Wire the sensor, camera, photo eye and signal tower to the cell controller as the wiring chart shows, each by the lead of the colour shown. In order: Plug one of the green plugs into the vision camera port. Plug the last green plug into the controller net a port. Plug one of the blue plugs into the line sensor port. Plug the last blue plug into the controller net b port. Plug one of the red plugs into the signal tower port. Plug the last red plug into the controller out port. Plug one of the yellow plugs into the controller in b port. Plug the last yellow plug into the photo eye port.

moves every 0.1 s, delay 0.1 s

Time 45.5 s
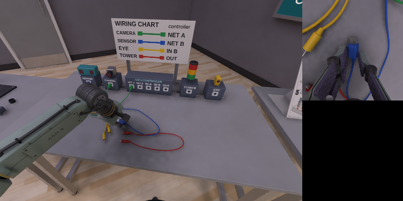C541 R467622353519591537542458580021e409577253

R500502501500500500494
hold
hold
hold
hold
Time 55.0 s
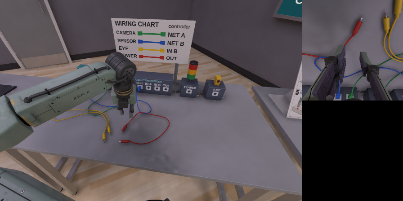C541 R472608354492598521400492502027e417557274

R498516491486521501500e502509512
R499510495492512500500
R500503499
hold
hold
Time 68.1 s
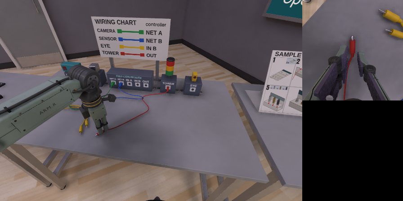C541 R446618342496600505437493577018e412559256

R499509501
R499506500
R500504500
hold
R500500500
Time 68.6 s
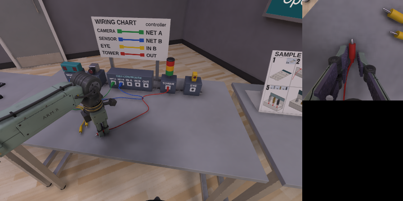C541 R446623343496600506437493577018e412561256

R500500500499500500482
hold
R500500500
hold
hold
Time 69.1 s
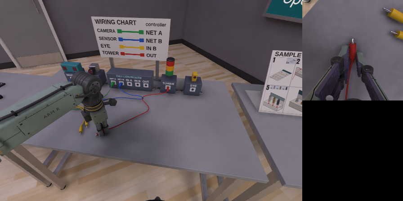C541 R446623343496600505437494577012e412561257

hold
hold
hold
R500487502502505502500
R501474505505511504500
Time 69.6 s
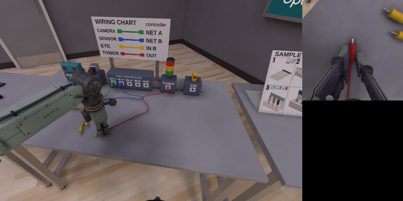C541 R446622343495600505437493578011e412560257

R503467510508520507500
R506467517510528510500e503489498
R514475524510532511500e503492507
R523483529509534511500e503496515
R527489532508534511500e503500521
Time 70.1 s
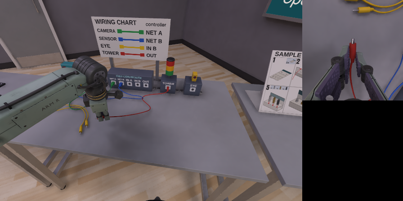C541 R450607351487596525480473594011e413556257

R528493532506533510500e504501524
R529495531502533510500e506500529
R529496531500532510500e509499533
R529497531499532509500e510501534
R528498530499532509500e512500533
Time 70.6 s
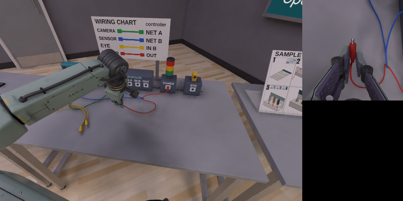C541 R465603368489592537542470586011e417555271

R528500531499532510500e514500534
R528501532498532511500e516501535
R526503532495531510500e520501538
R524505532491532510500e525502542
R522507532488532510500e531503546
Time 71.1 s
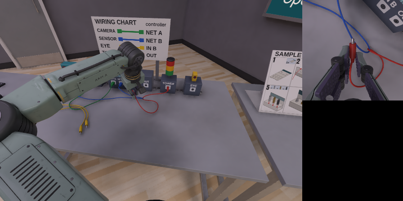C541 R480604384494593536587487548011e425555290

R521510532485531509500e537505548
R517511530483529508500e542506547
R513512528482527507500e546508544
R509513525484522505500e545509538
R506512520488516504500
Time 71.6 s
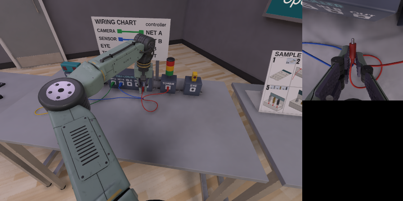C541 R489610400494599509600507497011e446558315

R502507511494509502500
hold
hold
hold
hold
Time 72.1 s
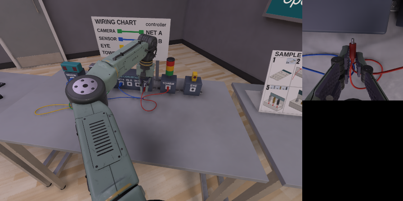C541 R490612404492600502599508485011e456561323

R501501506
R501502512500501501500
R502502512
R502501509
R501500508
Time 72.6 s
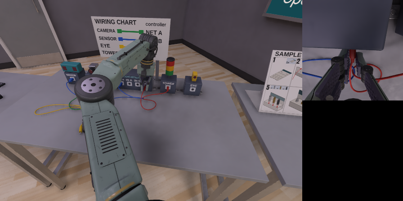C541 R491613408491600501598509484011e460562325

R501500508
R501500510
R502500511
R502500510
R501500506
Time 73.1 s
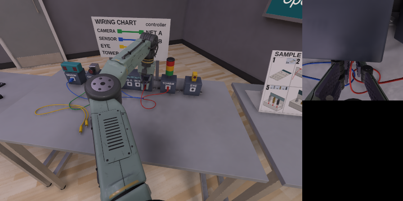C541 R491613412491600499598509484011e465563328

R500500503
R500500499
R500500498
hold
hold
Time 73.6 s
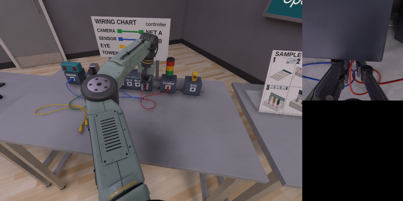C541 R491613411491600502598509484011e463562326

R500499499500500500516
hold
hold
hold
hold
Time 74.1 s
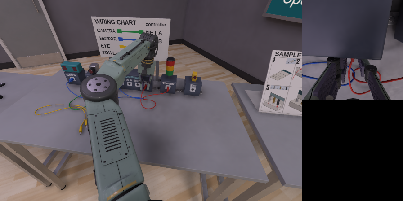C541 R491613411491600502598509484025e463562326

hold
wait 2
R500490495502504499500
R500479490505509499500e479485485
R496475483510517500500e463481474
R492478478514525502500
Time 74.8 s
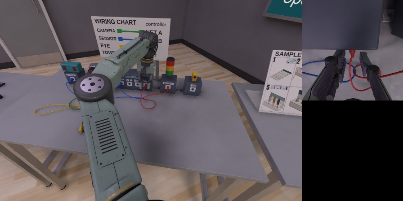C541 R491609409492599506597509479027e459560324

R483486476516530504500
R475492475515532507500
R469497474512533510500e455501453
R467499475508533512500e464500456
R466500476503532514500e472500461
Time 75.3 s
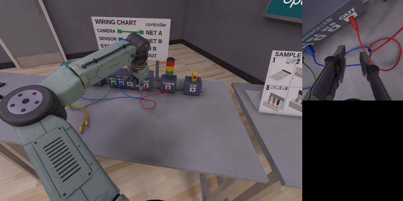C541 R481602396493593536572530437027e433556302

R466501476499531516500e479500467
R466502476496530517500e484498470
R466502476495530517500
R467502477494530516500
R465502477493530516500
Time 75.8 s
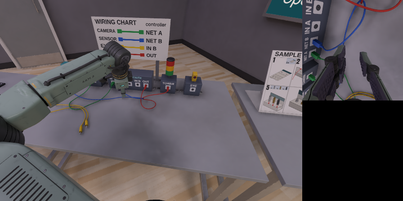C541 R463602384489591541516542411027e421556283

R465503477493530516500e490499472
R466504477492530516500e492497473
R466505477489530514500e494497477
R466506477485530512500
R467507477481531510500
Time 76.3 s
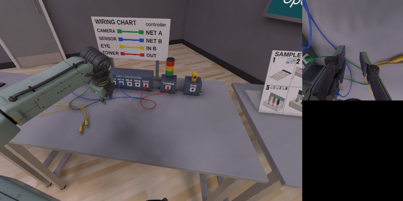C541 R445604372485592535455525414027e415556269

R467509477478531507500
R470510479478529503500
R473513481478528501500e502501509
R480516485482522499500
R486517490486516498500
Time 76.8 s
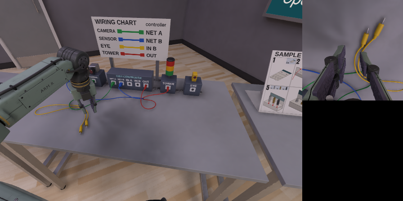C541 R428609360487599507415493448027e415557268

R493512495492509498500
hold
hold
hold
R498509500499501500491
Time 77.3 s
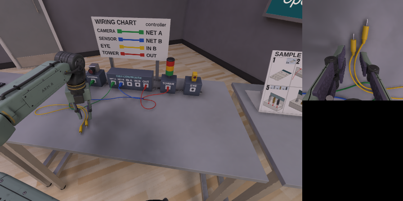C541 R424614357490599496408489463027e415559271

R496517500
R496519500
R498515500e499504500
R499510500
R499506500
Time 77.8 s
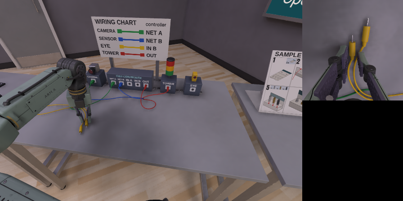C541 R423621357490599495407489464018e415563271

hold
hold
R500500500500500500482
hold
hold
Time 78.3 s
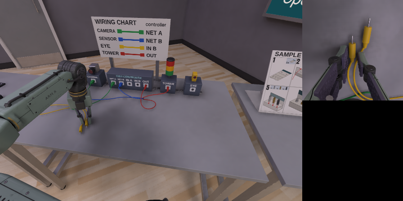C541 R423622357490599495407489464016e414563271

hold
hold
hold
hold
hold
